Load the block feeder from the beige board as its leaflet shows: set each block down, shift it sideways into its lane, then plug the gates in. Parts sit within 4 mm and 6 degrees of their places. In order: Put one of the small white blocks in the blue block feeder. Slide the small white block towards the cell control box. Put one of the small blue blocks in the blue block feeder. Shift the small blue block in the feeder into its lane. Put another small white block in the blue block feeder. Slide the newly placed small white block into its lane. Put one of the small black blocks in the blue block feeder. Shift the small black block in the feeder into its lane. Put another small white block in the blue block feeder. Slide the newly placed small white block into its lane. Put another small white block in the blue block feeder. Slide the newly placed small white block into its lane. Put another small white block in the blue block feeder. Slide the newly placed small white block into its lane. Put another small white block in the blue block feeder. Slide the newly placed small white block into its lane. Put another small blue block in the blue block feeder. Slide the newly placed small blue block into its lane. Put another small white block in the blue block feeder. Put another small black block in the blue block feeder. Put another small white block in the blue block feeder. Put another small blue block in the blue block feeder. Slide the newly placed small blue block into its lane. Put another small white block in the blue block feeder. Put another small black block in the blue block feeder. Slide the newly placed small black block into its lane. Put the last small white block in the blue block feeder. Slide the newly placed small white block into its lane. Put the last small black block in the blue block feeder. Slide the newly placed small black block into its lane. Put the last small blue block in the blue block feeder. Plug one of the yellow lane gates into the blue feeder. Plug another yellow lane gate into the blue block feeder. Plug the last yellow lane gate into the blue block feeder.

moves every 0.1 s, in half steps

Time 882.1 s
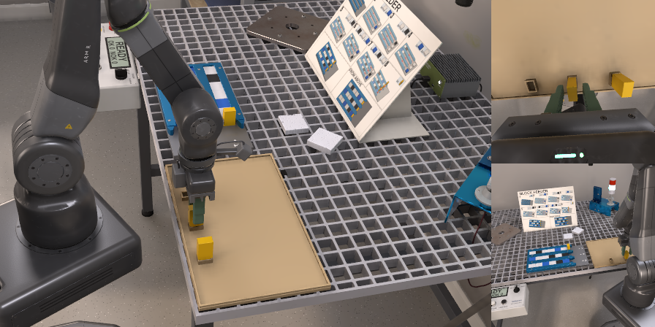C539 R488717472500600500524500403034e451574477

hold
R499500499500500500466
hold
hold
hold
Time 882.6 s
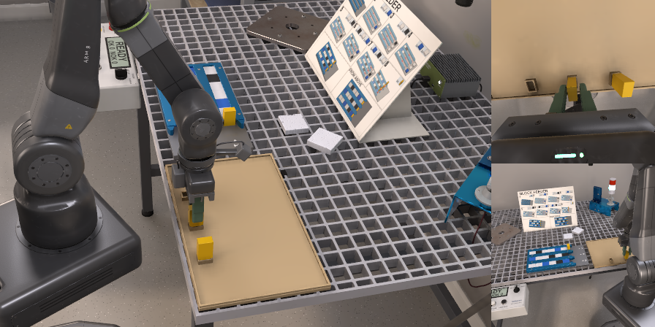C539 R487717472500600500524500403015e451574477

hold
hold
R500496500
R500484500
R499470504
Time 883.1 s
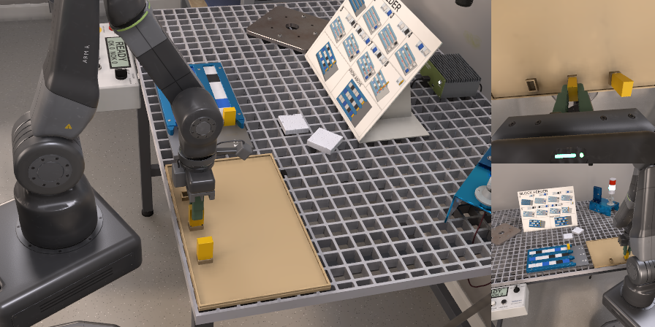C539 R488716472500600500524500403015e449573477

R498462520
R500464541
R502476569
R503490592
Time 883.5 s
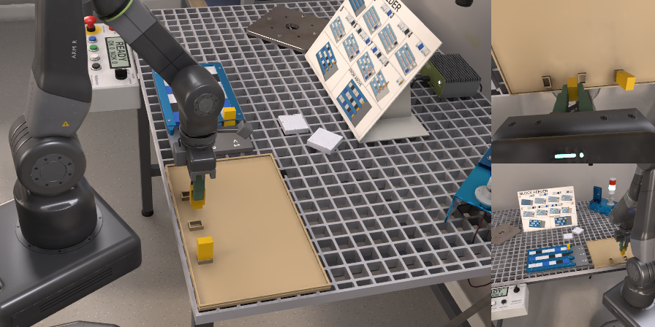C539 R488709480500600499524499403015e440571476

R503498603
R503500606
R502500607
R502500607
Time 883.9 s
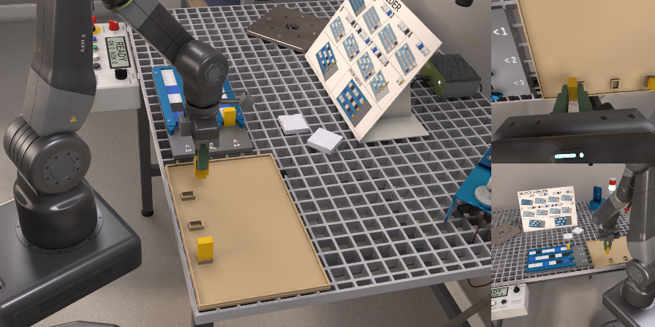C539 R489708503500600499524499403015e441572485

R503500606
R505500605
R503500606
R503502606
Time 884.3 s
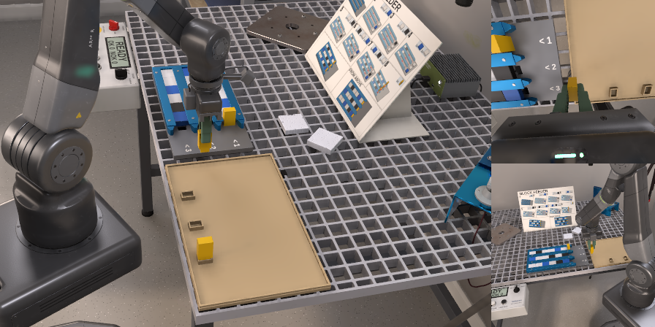C539 R490708526500600499524499403015e444575496

R503502603
R503502600
R498506588
R495514574
